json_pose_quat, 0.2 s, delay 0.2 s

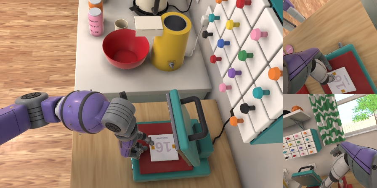R 436 35 377, 41 74 -53, 90 -27 33, 96, tips 15 -12 123, 21 106 124, 4 106 125, -13 107 122. L 538 306 76, 79 0 -61, 60 21 77, 7, tips 15 -31 124, 16 -63 125, 7 -44 70, -10 -41 63. Camera 432 19 838, 12 53 -84, 99 -10 8
{"right": {"position": [0.436, 0.035, 0.377], "rotation": [0.159, -0.651, -0.583, -0.460], "gripper": 0.096, "thumb": [0.015, -0.012, 0.123], "index": [0.021, 0.106, 0.124], "middle": [0.004, 0.106, 0.125], "ring": [-0.013, 0.107, 0.122]}, "left": {"position": [0.538, 0.306, 0.076], "rotation": [0.342, 0.565, 0.698, 0.279], "gripper": 0.007, "thumb": [0.015, -0.031, 0.124], "index": [0.016, -0.063, 0.125], "middle": [0.007, -0.044, 0.070], "ring": [-0.010, -0.041, 0.063]}}

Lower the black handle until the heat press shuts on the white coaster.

{"right": {"rotation": [0.158, -0.651, -0.583, -0.460]}, "left": {"position": [0.516, 0.306, 0.111], "rotation": [0.341, 0.565, 0.698, 0.278], "thumb": [0.015, -0.032, 0.124], "index": [0.015, -0.063, 0.125], "middle": [0.007, -0.044, 0.073], "ring": [-0.010, -0.040, 0.066]}}
